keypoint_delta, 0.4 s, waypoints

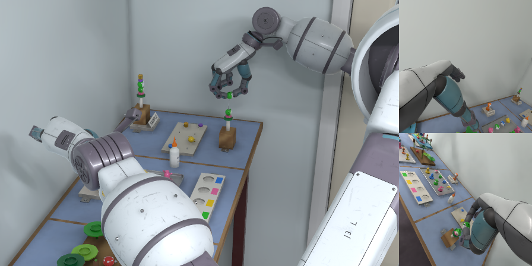R 101 800 1832, 0 100 0, -97 0 -26, 6, tips 24 38 132, 27 74 135, 9 55 79. L -232 634 1187, 6 63 77, 90 29 -31, 119, tips 21 13 152, 30 -130 154, 6 -130 154. Base. Camera 1762, 1 45 89, 100 -2 0

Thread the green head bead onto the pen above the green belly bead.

R500503500495500498506500501t501507497i501491496m500500500 L500500500
